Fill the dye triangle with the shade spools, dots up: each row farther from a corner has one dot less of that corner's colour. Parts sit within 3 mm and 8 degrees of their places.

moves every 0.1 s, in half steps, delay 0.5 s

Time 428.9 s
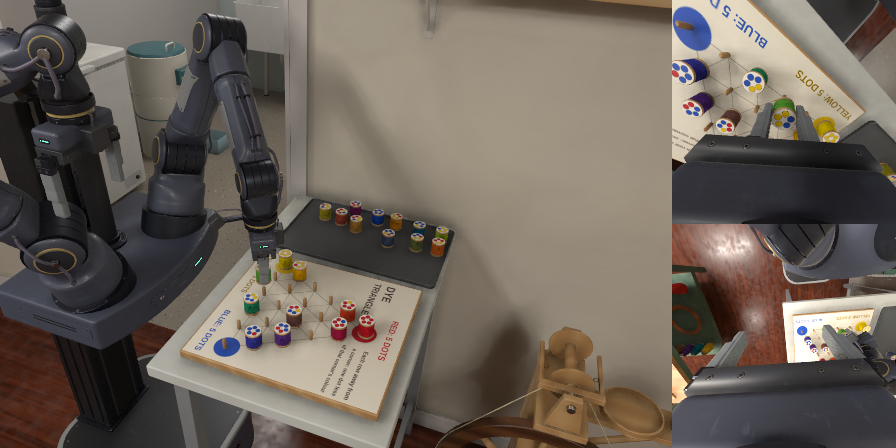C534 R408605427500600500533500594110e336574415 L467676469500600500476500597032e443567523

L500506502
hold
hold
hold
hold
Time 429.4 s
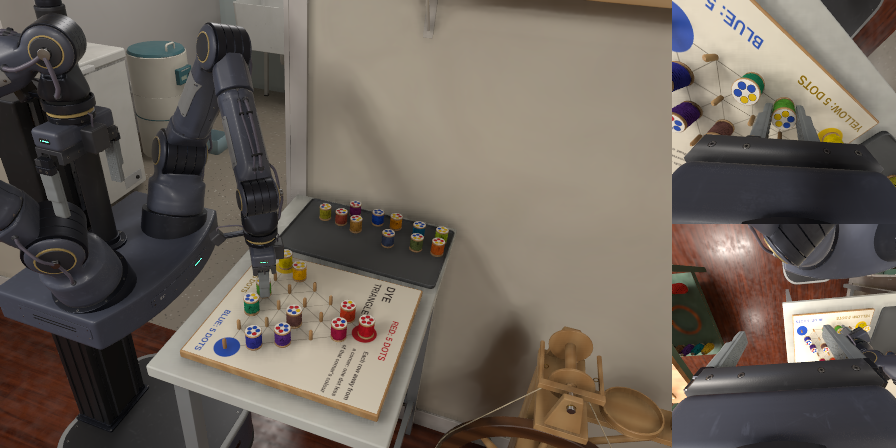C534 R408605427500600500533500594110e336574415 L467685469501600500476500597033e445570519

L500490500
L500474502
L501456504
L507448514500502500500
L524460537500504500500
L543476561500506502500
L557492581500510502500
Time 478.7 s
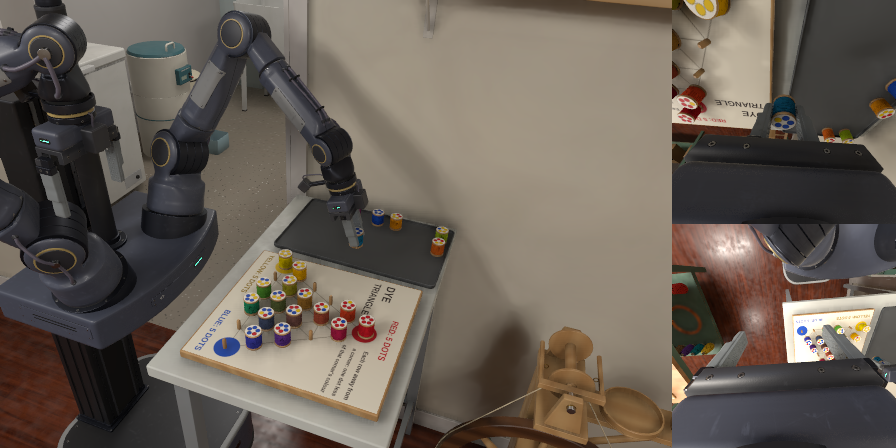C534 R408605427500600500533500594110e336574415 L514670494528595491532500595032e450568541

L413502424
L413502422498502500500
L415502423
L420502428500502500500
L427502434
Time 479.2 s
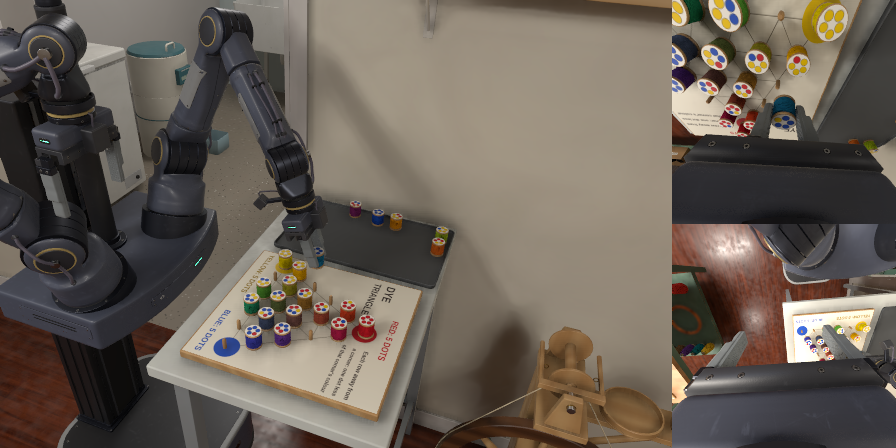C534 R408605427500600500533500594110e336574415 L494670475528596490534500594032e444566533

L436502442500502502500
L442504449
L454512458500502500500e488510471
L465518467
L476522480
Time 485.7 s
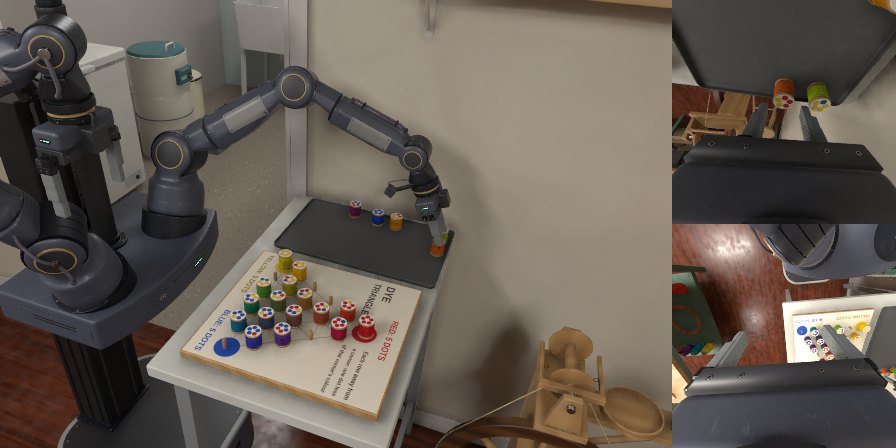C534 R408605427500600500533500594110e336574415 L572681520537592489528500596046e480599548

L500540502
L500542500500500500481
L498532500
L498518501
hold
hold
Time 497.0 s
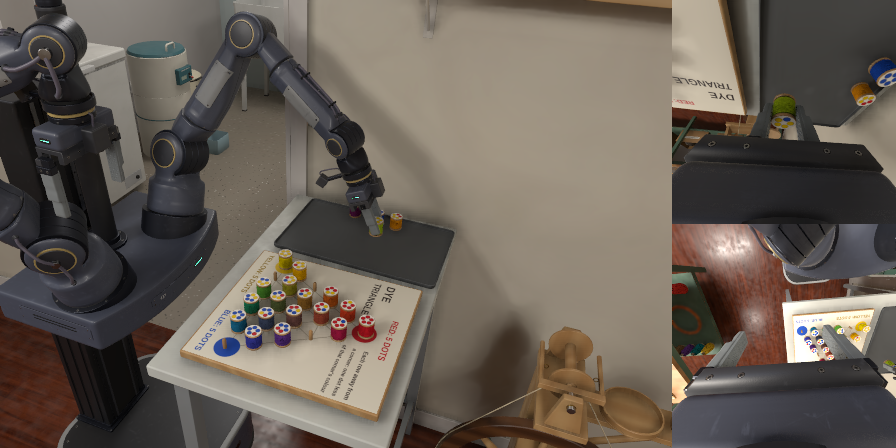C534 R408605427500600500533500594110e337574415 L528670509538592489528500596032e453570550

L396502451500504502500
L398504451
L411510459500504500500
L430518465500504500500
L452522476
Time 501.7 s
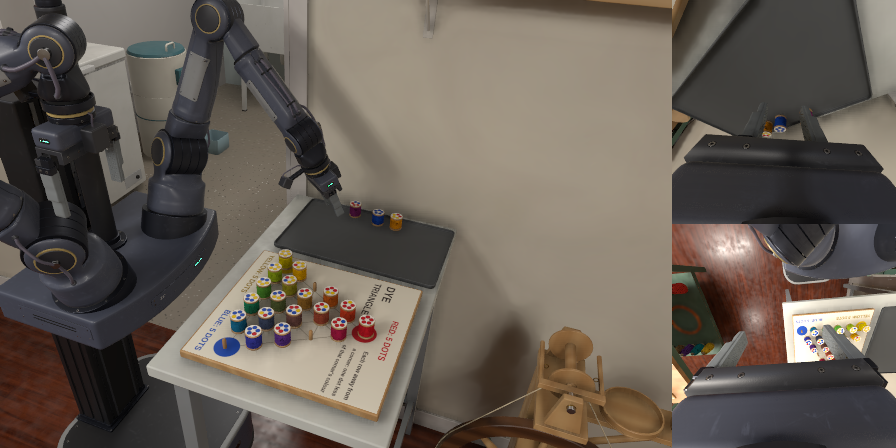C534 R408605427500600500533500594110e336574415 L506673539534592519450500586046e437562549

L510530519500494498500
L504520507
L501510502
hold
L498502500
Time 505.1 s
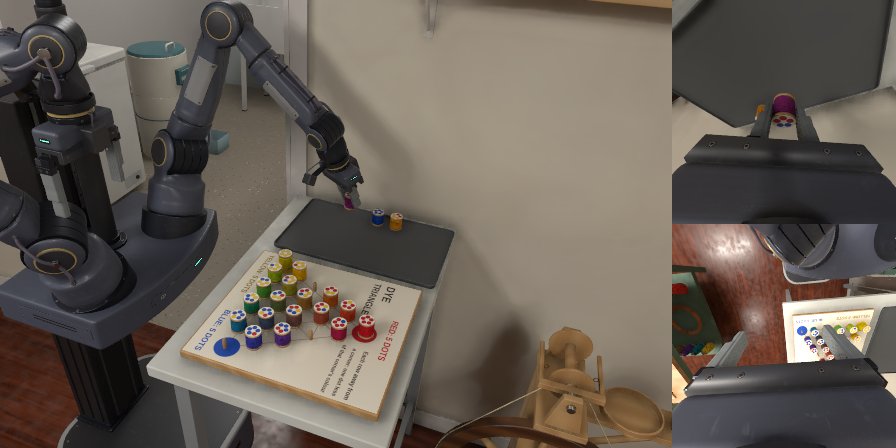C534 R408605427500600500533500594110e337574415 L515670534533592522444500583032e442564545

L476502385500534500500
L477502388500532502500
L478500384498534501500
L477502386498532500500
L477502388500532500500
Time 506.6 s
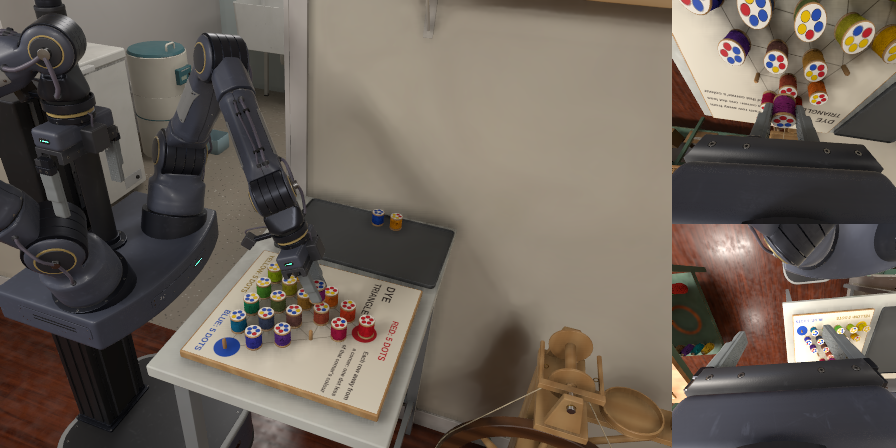C534 R408605427500600500533500594110e336574415 L497670444538592491524499597032e445575509

hold
hold
hold
L500516502
L500532500
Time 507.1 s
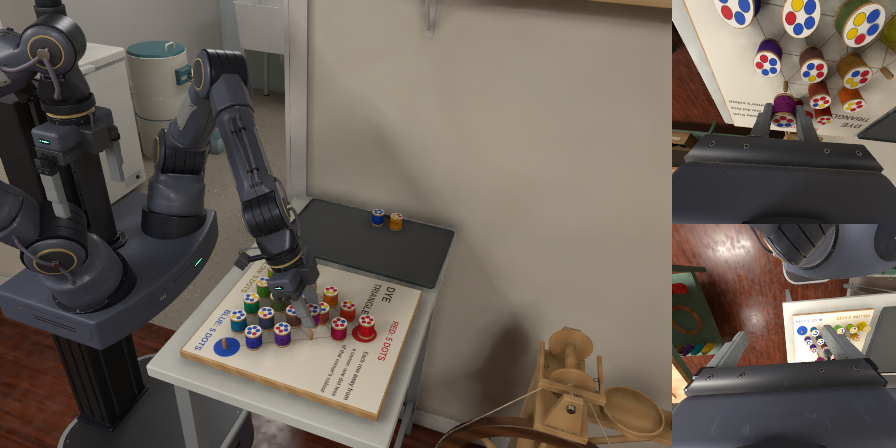C534 R408605427500600500533500594110e336574415 L496675437537592489528500596032e446579503

L500542502
L500542502e509516486
L500534502e509514490
L500524502500500500514e506510493
L500512502
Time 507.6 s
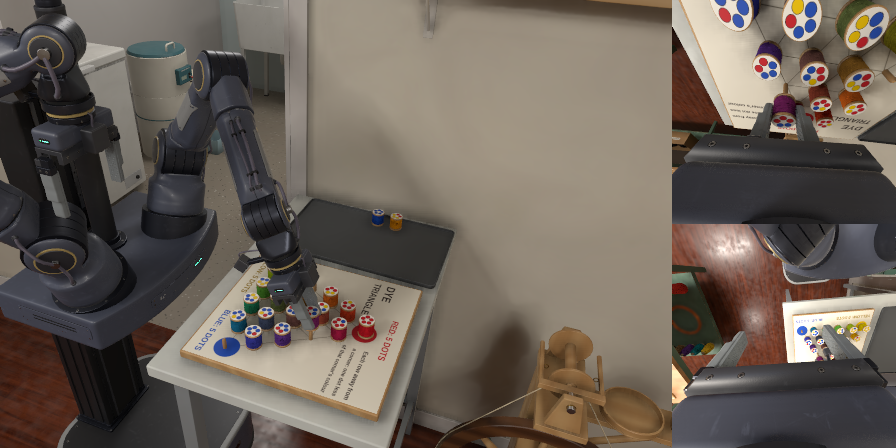C534 R408605427500600500533500594110e336574415 L496678437537592489528500596032e446580502

hold
hold
hold
hold
hold
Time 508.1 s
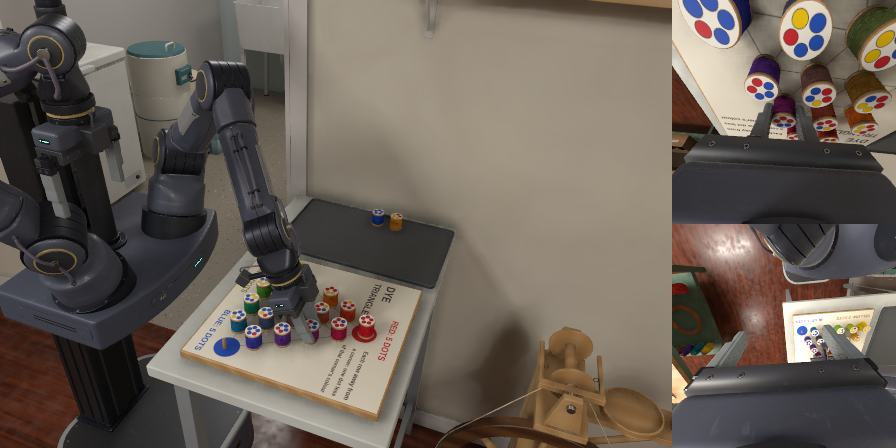C534 R408605427500600500533500594110e336574415 L496685437537592489528500596032e448583499

hold
L500490502
L500474502
L501456506
L505446515500498500500
L519454541500494500500
L532474567500490500500
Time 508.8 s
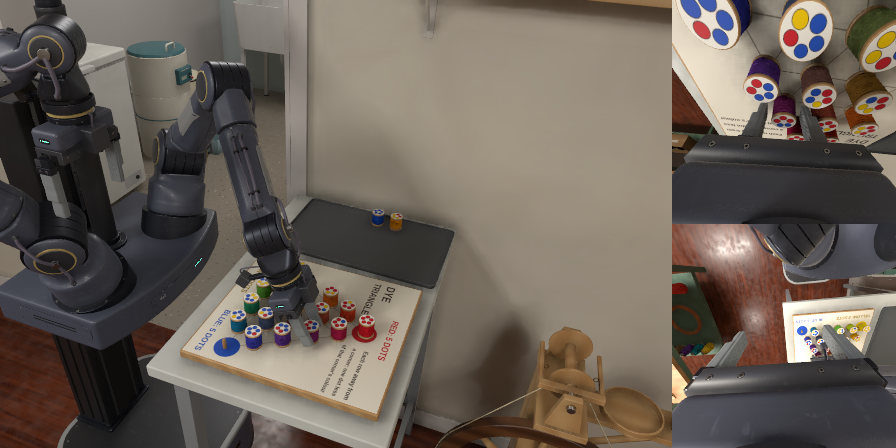C534 R408605427500600500533500594110e336574415 L496685437537592489528500596046e448583499

L543490590500486500500
L547498599500484500500
L548500604500484500500
L549502606500482500500
L549502608500480500500
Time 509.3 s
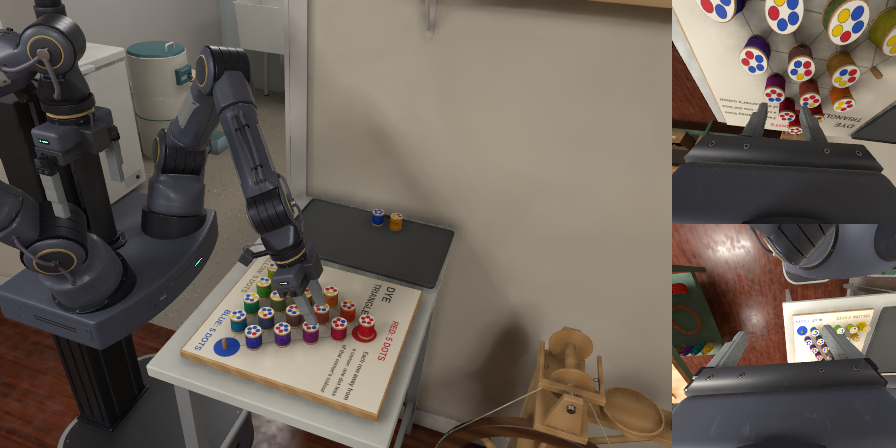C534 R408605427500600500533500594110e336574415 L500674445538592490524500597046e447576508

L548502604502478500500
L549500606502478500500
L548502604500478500500
L549502608500478500500
L548502604500478500500
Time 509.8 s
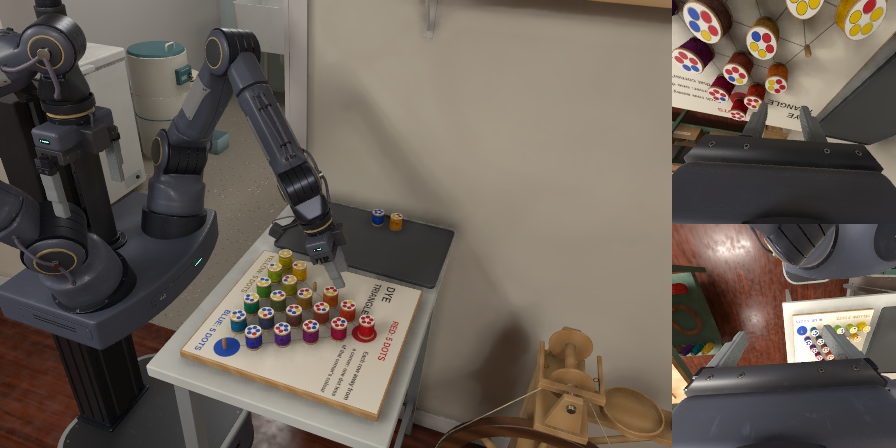C534 R408605427500600500533500594110e336574415 L512673472539592496508501600046e450572522

L551500606500478498500e516502545
L549502606500478498500
L549502606500480500500
L548502604500480500500
L549500606500482500500
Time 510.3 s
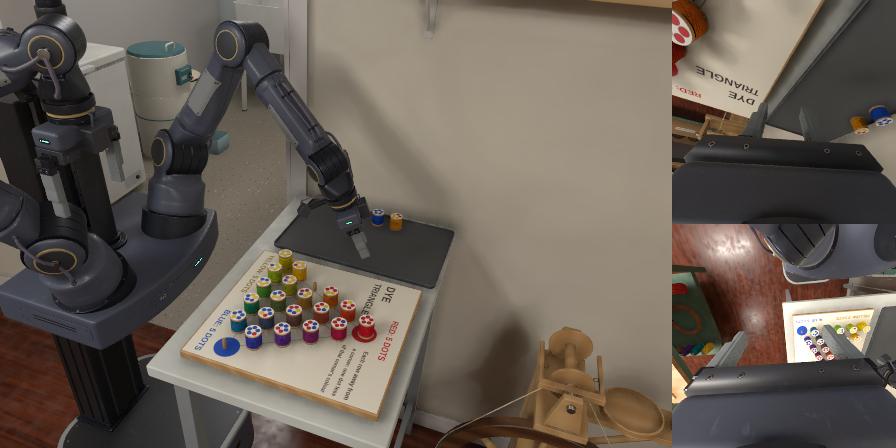C534 R408605427500600500533500594110e336574415 L524673497538592504490500600046e452571531

L545502599500484500500
L541506590500486500500
L535512578502488500500
L529520562502490500500
L520528546500492498500
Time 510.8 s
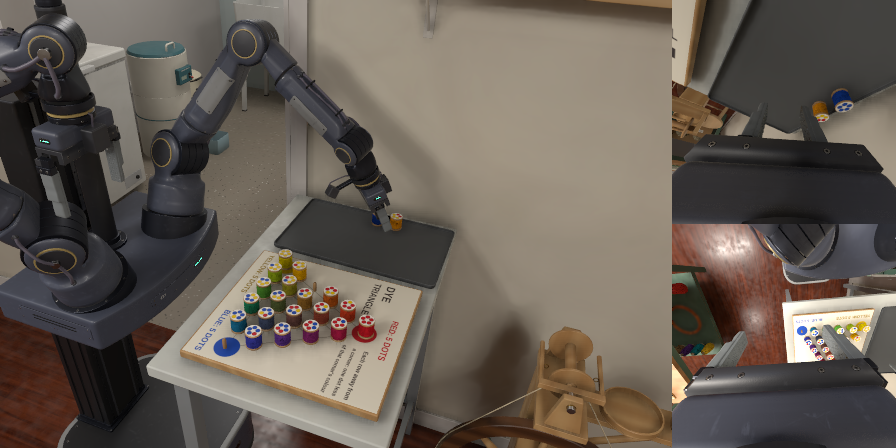C534 R408605427500600500533500594110e336574415 L538673527537592511470500596046e457573544

L512528527
L505526515
L503518505500500500500
L500510502
hold
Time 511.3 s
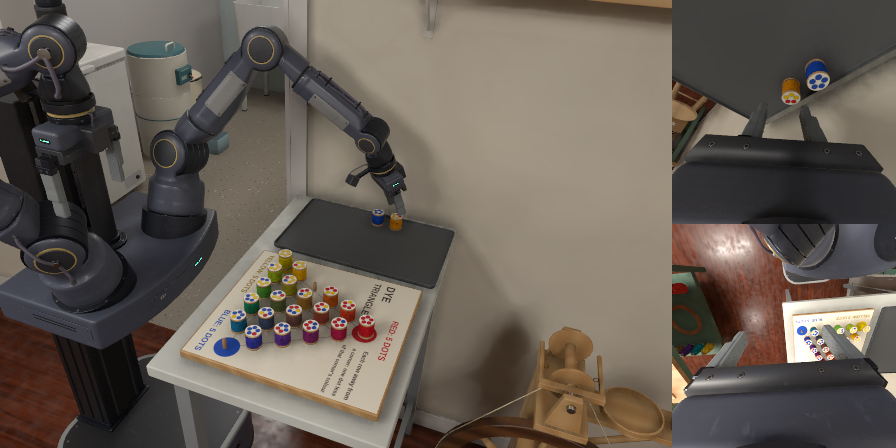C534 R408605427500600500533500594110e336574415 L547677546536592515461500592046e463578549

hold
hold
L500516500
L500530500
L498542501
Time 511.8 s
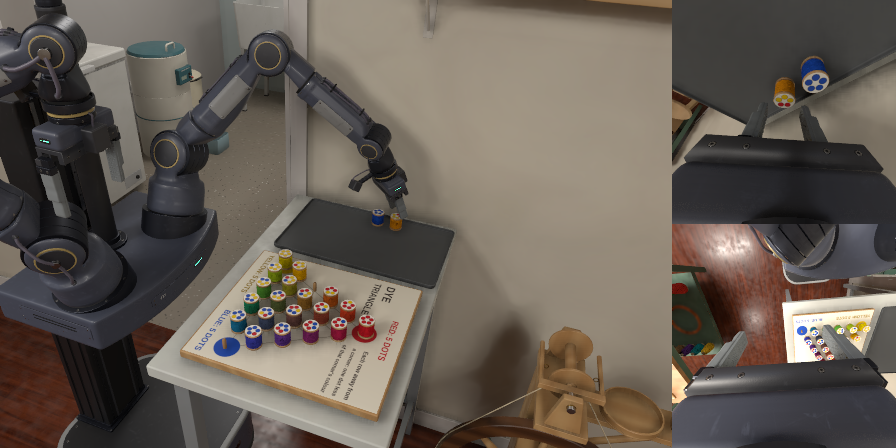C534 R408605427500600500533500594110e336574415 L547681548536592515460500592046e465580549

L498542501500500500481
L498532500
L500516500
hold
hold
L500502500
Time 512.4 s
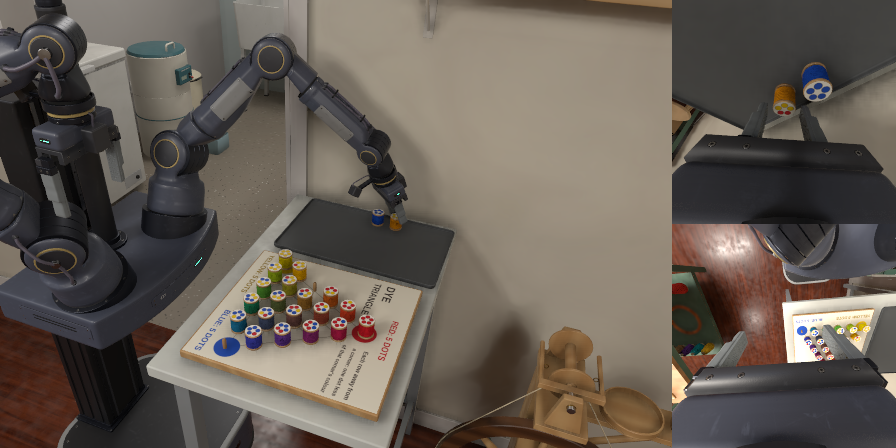C534 R408605427500600500533500594110e336574415 L547687548536592516460500592046e468583548

hold
L500502500500500500492
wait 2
L498490500
L498472500
L496444499500502500500
L495426495500504500500
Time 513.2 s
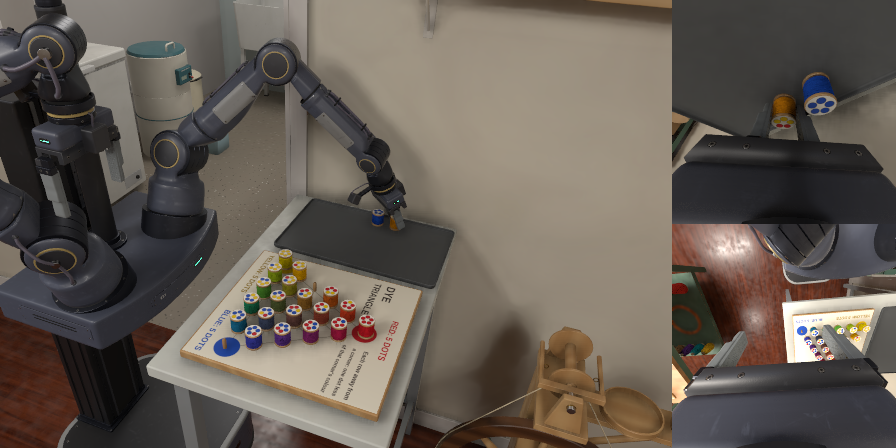C534 R408605427500600500533500594110e336574415 L548690548536592516460500592032e469584547

L483424477500508500500
L467438455500512500500
L450460431500518500500
L440484416500522500500
L434498406500524500500
L432502404500526500500
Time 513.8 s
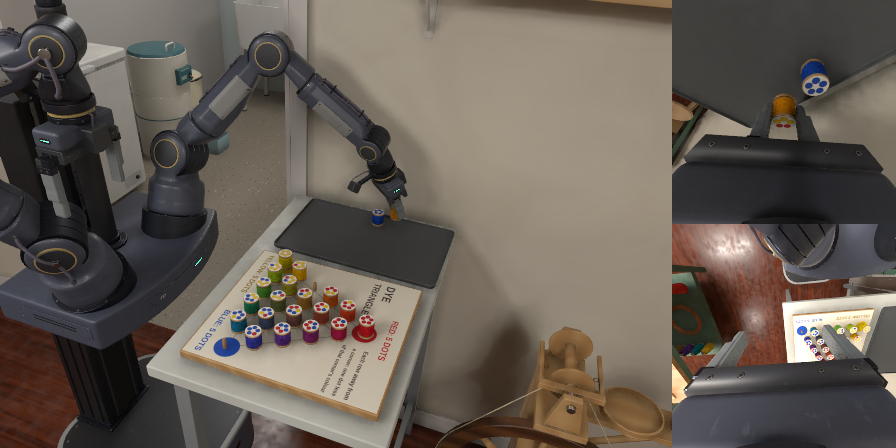C534 R408605427500600500533500594110e336574415 L547678547536592515462500592032e462577550

L432502404500528502500e476484490
L432502406500530502500
L434502406500530500500
L432500404498528500500
L432500404500528500500
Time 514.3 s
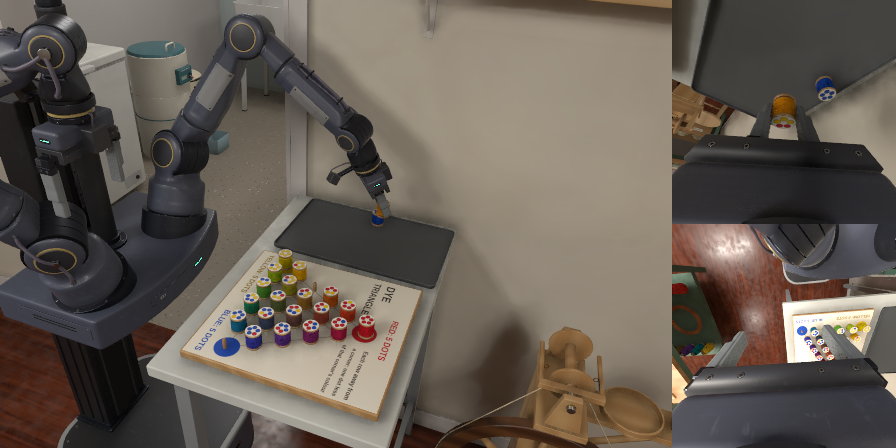C534 R408605427500600500533500594110e336574415 L533670527539592508480500598032e451569546

L432502406500526500500
L432504406500524502500
L435504409500522502500
L444510423500518500500
L453516436500514500500
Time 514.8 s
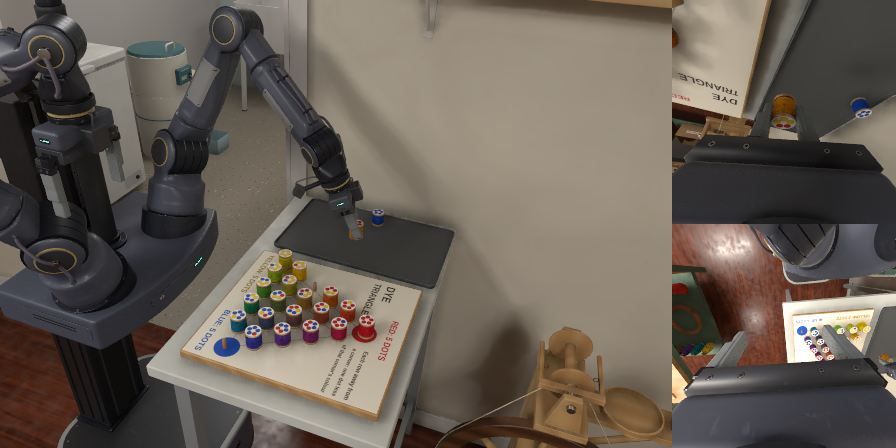C534 R408605427500600500533500594110e336574415 L515670501539592498506500600032e446566541

L470522460500508500500
L483524477498504500500
L494520492
hold
L500504500
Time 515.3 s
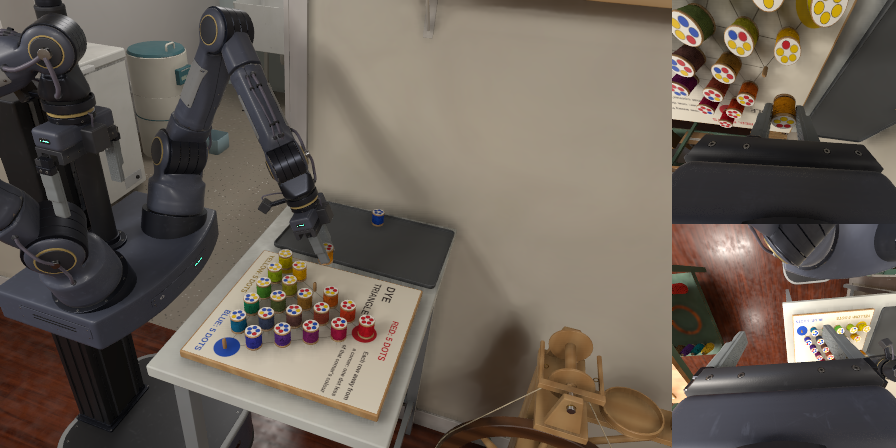C534 R408605427500600500533500594110e336574415 L500671480538592491524500597032e444566533

hold
hold
hold
L500516502
L500532502
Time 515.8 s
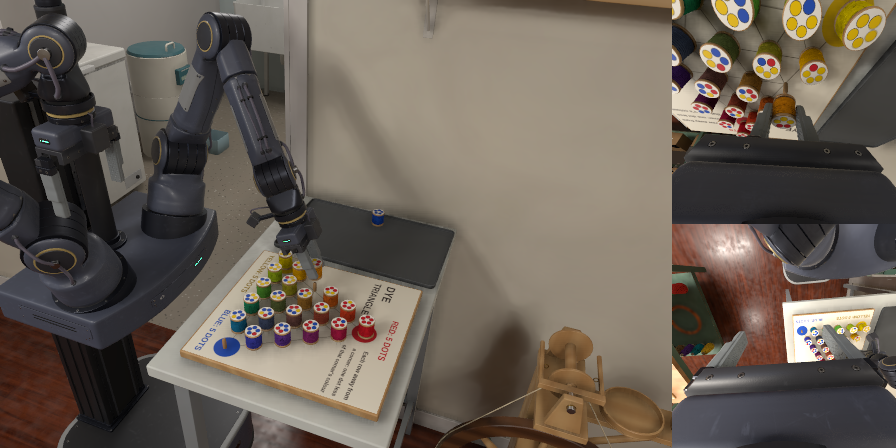C534 R408605427500600500533500594110e336574415 L496675474538592489528500596032e444567527

L500542500
L500544502
L498534501
L498522501500500500514
L500510500
L500506500
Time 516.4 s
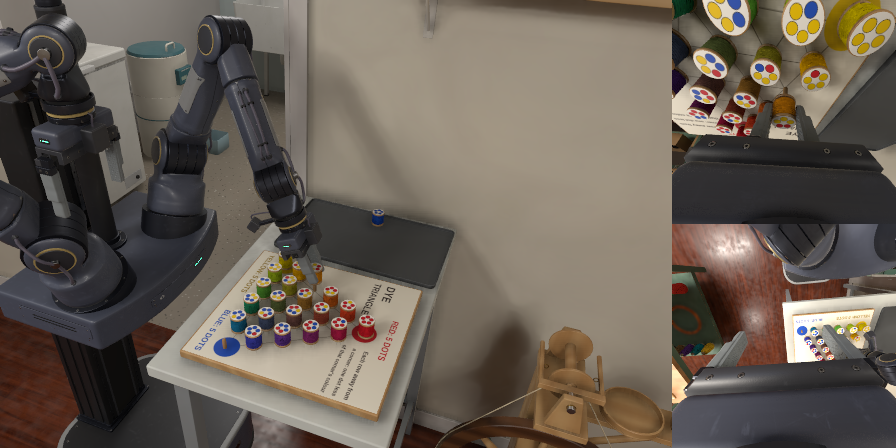C534 R408605427500600500533500594110e336574415 L496681474538592489528500596032e445569523

hold
hold
hold
hold
hold
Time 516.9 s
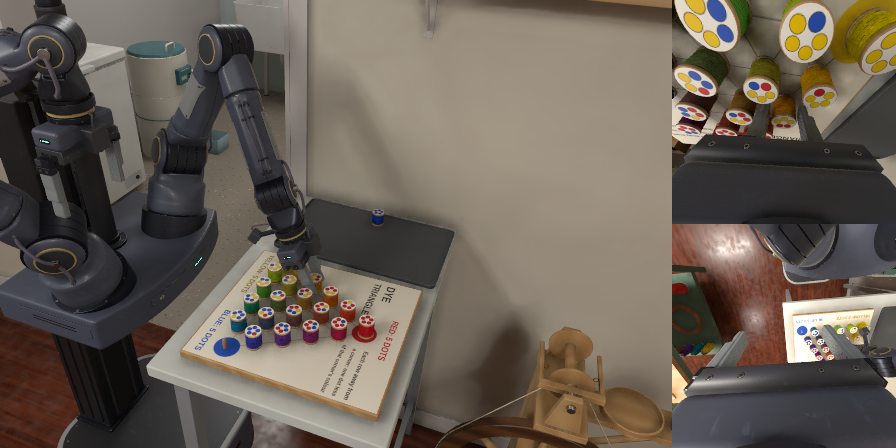C534 R408605427500600500533500594110e336574415 L496686474538592489528500596046e446570519

L500488502
L500474502
L503454507500498502500
L507444516500494502500
L519454539500486502500
L532474565500480502500
L545490589500470502500
L550498600500464502500
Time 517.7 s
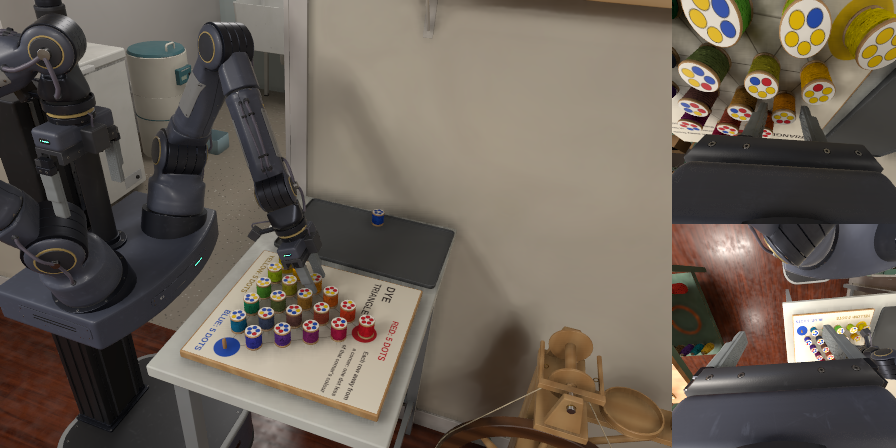C534 R408605427500600500533500594110e336574415 L496683474538592489528500596046e445569522

L548502600499462504500
L549502598499460504500e515504534
L547502595499460504500
L544502593499462504500
L544500591499462504500
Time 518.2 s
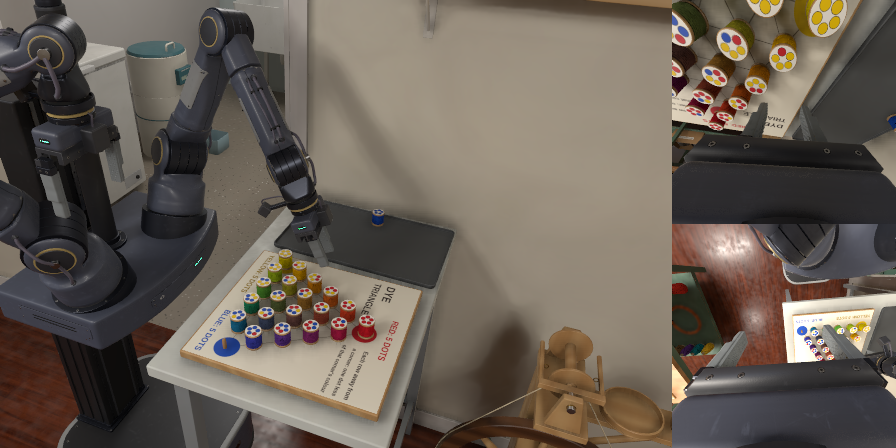C534 R408605427500600500533500594110e336574415 L503673487537593494513501599046e444566534

L546502595501460504500
L546502595501460502500
L549502598500460502500
L548504600499462504500
L547510597499466504500
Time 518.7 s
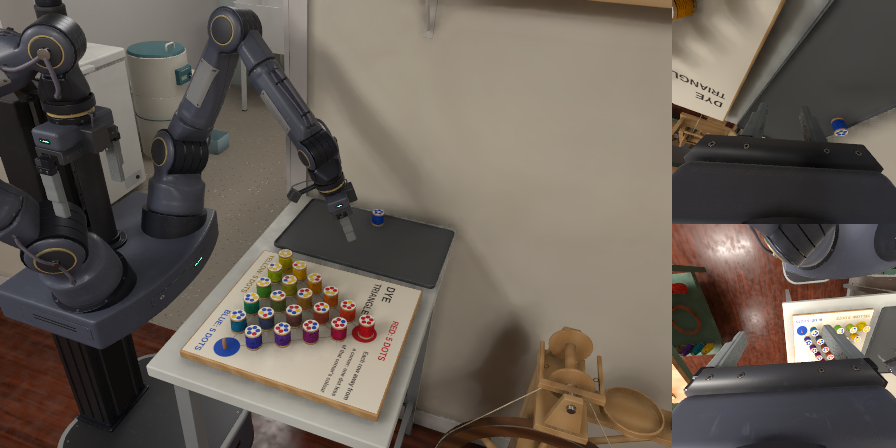C534 R408605427500600500533500594110e336574415 L515673512534594506478502597046e447567543

L541518586500472502500
L533528567500478500500
L521532542500488500500
L510530521500494500500
L503520507
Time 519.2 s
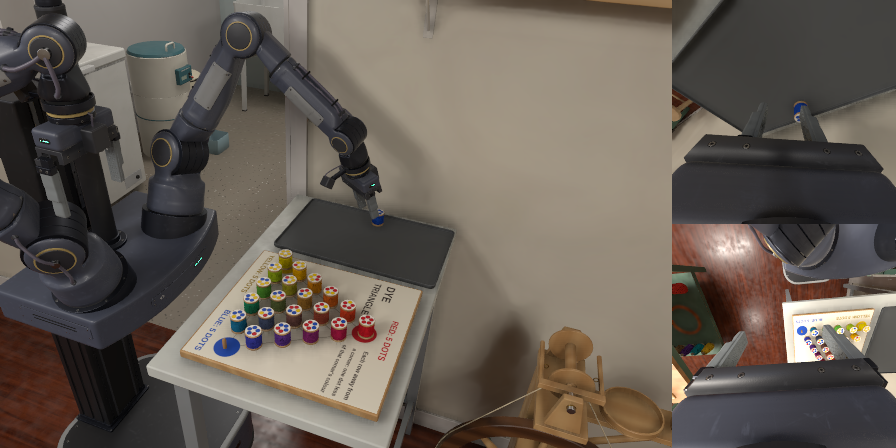C534 R408605427500600500533500594110e336574415 L527673538526595516445501583046e453570547

L500512502
hold
hold
hold
L498514500
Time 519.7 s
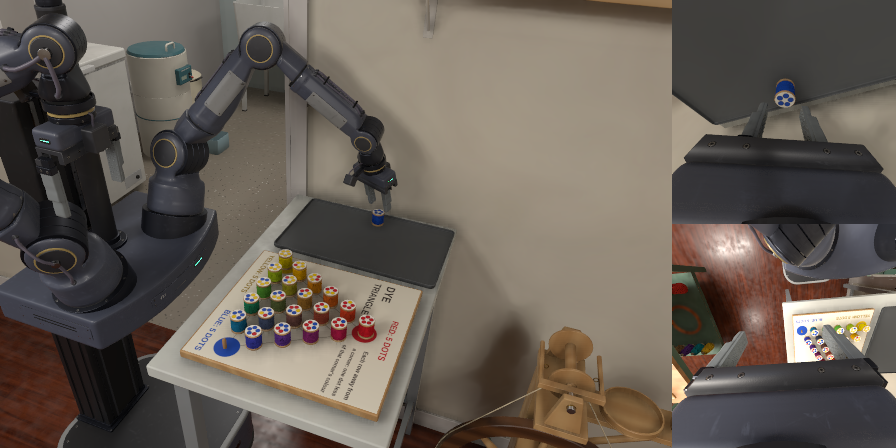C534 R408605427500600500533500594110e336574415 L535680553521596520431500573046e461576549

L498528500
L498540500
L500542500500500500481
L500532500
L500518500
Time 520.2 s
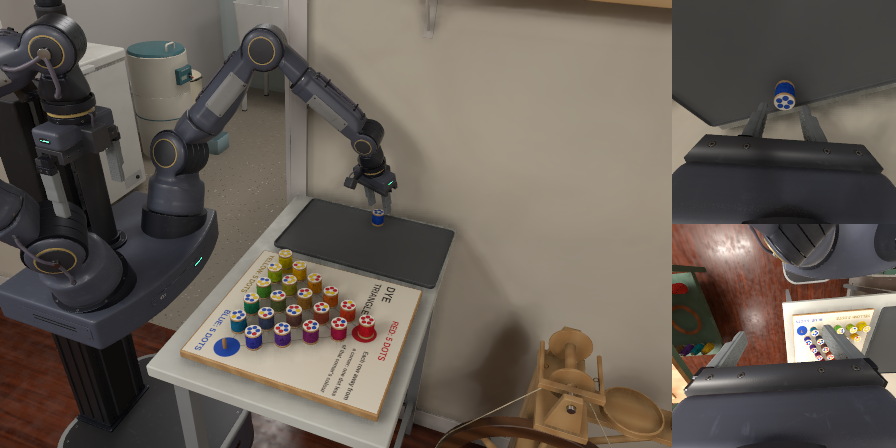C534 R408605427500600500533500594110e336574415 L535682553522596520431501572046e462577548

hold
hold
hold
L498502501500500500492
hold
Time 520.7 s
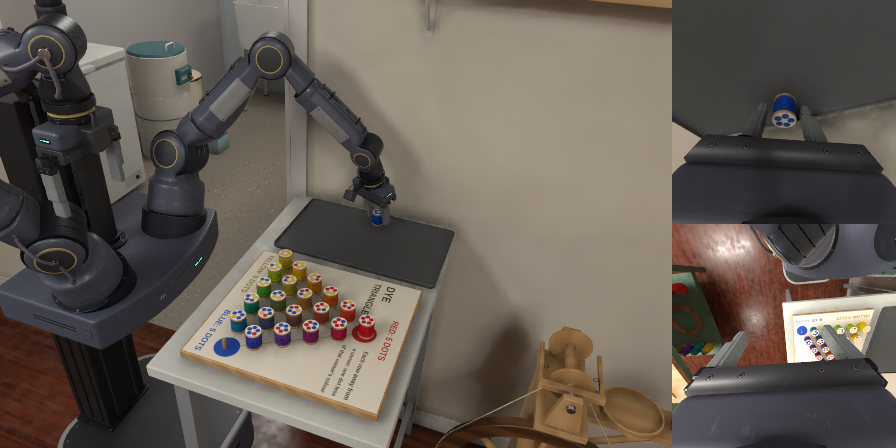C534 R408605427500600500533500594110e336574415 L535690553521596520431500572039e466580547

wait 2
L500490500
L498474500
L499446498
L494424492500502500500
L483422476
L469436456500504500500
L454460432500506500500
L442484416500506500500
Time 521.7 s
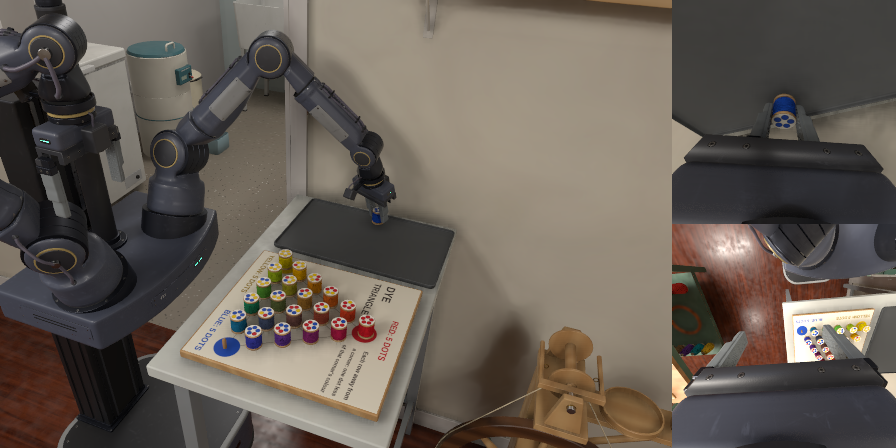C534 R408605427500600500533500594110e336574415 L535688553521596520431500572032e465579547

L436498407500506500500e470482479
L436502405500506500500
L436502405500508502500
L435502402500508502500
L434502404500508500500
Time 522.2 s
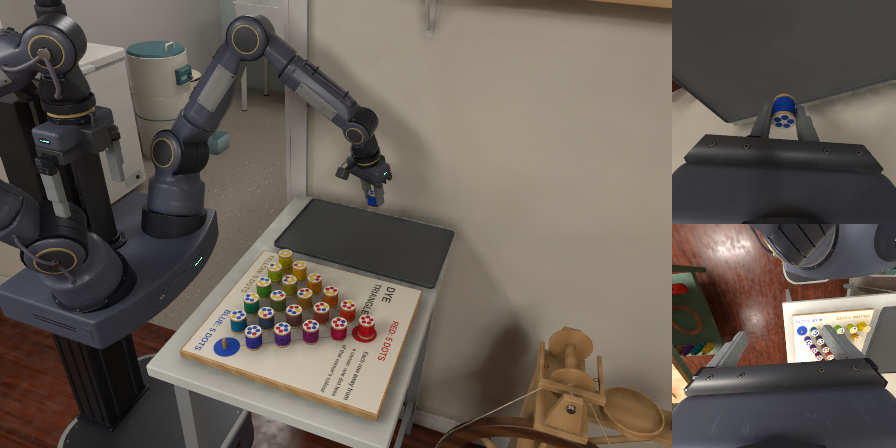C534 R408605427500600500533500594110e336574415 L528670542522596519434501575032e451569546

L434502404500510500500
L434502404500510500500
L436502405500508502500
L438502407500508502500
L435500402498510500500
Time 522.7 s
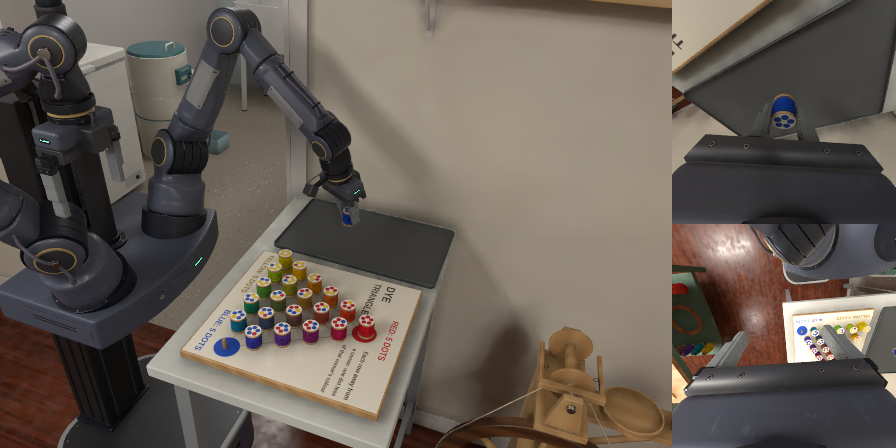C534 R408605427500600500533500594110e336574415 L513670519523596518438500578032e446566540

L434502404500510500500
L436502405500508500500
L436502405500508500500
L438502407498508500500
L436502405498510501500
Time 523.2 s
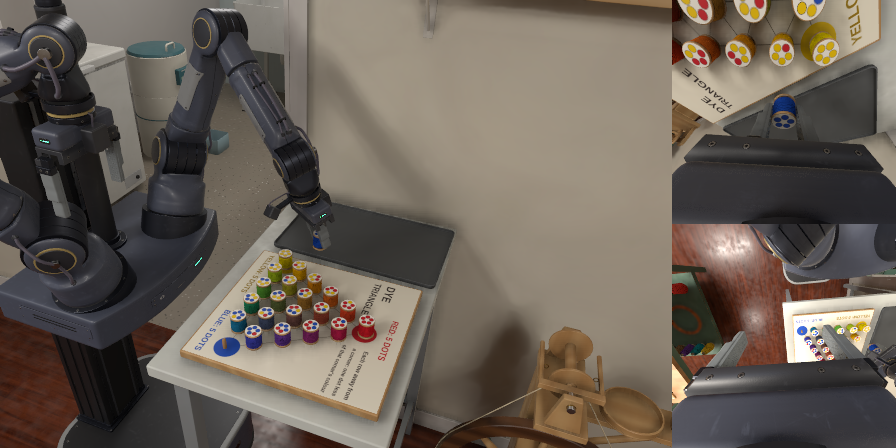C534 R408605427500600500533500594110e336574415 L496670493524596517445500583032e441565529

L435502402500510502500
L436502407500508500500
L438502407500506500500e480526444
L441502412498506500500e483528449
L448504422498506500500
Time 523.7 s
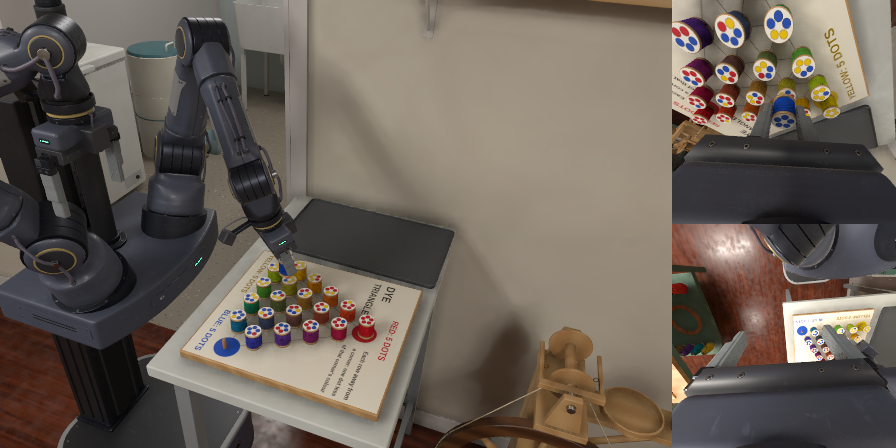C534 R408605427500600500533500594110e336574415 L479670468526595515451500587032e435567515

L454508434
L465516449500502500500
L477522468500502500500
L486524480
L494518492
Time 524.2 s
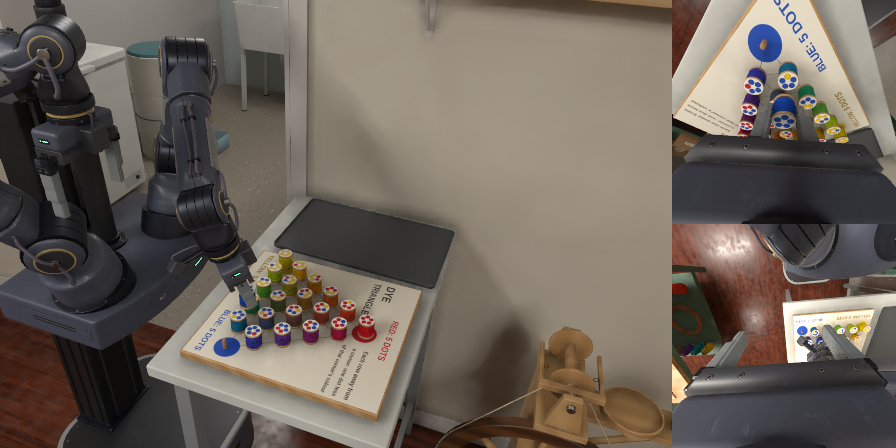C534 R408605427500600500533500594110e337574415 L461670440527596512458500591032e428575497

L498510500
L500506502
hold
hold
hold
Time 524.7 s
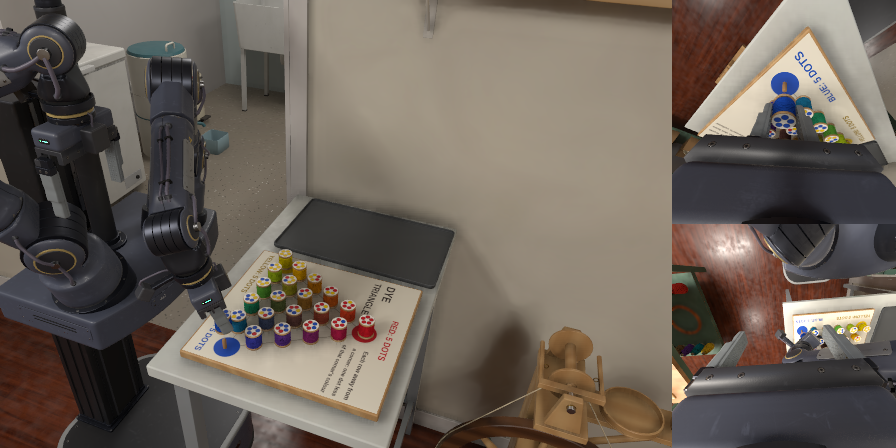C534 R408605427500600500533500594110e337574415 L454675430527595512460500592032e426580489

hold
L500516502
L500532502
L501542502
L501542502
L500532500
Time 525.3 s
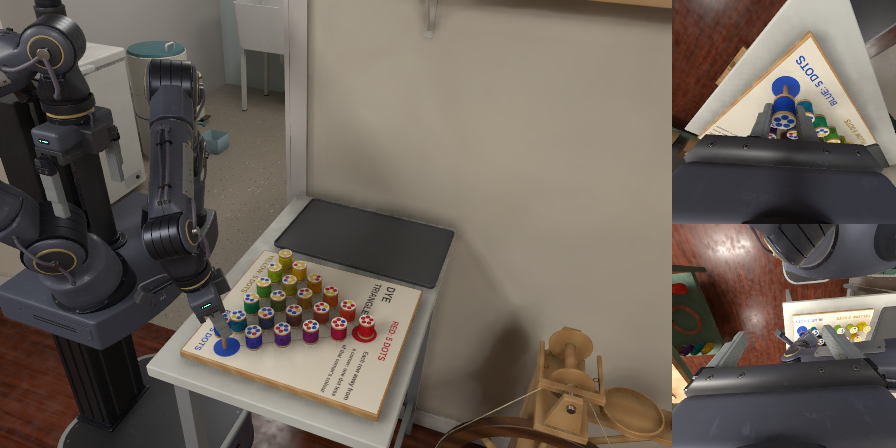C534 R408605427500600500533500594110e336574415 L454675430527595512460500592032e426580489

L500522500500500500514
L500512500
hold
hold
L500502502
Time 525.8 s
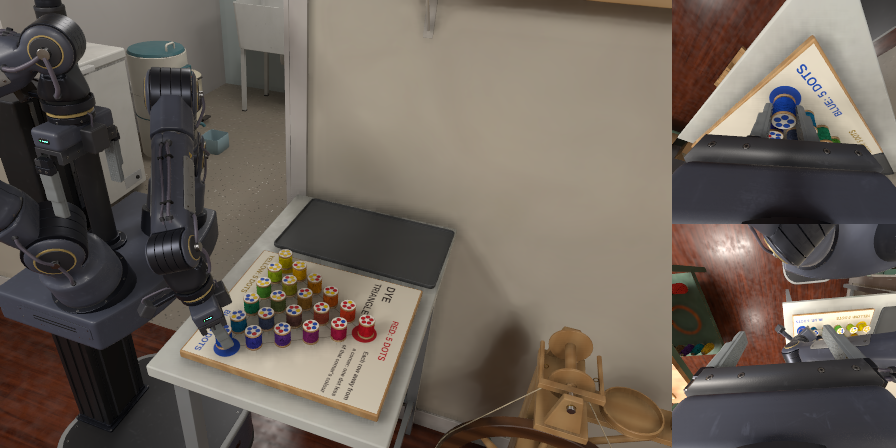C534 R408605427500600500533500594110e337574415 L454684430527595512460500592032e426584486

hold
hold
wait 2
L500488502
L500472502
L498448501
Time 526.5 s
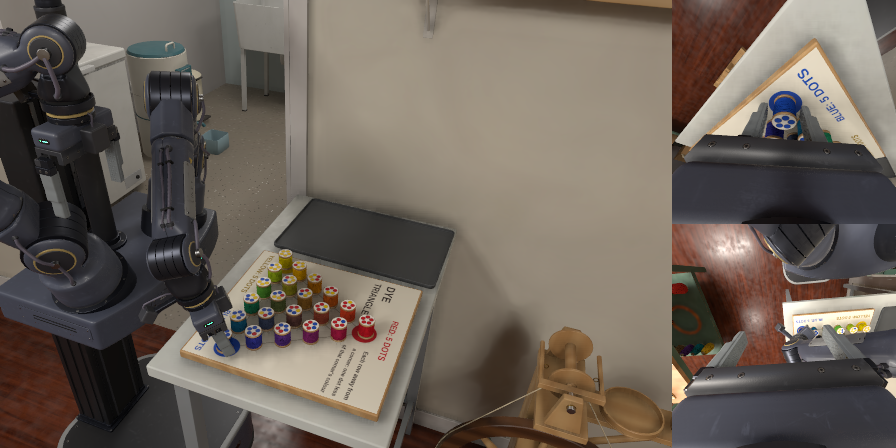C534 R408605427500600500533500594110e337574415 L454686430527595512460500592046e426584485

L496430509500500502500
L488418532497500503500
L479418555497500505534
L472426567496500507500
L471440569498500508500
L474448566499500506500
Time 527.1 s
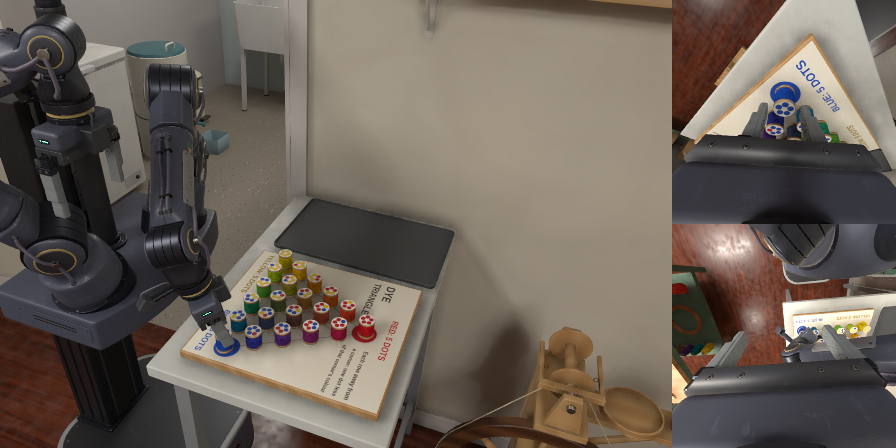C534 R408605427500600500533500594110e337574415 L454676430527596512460500592046e426580490

L477456556499500506500
L481464547
L485470540499500504500
L489478530
L491484522
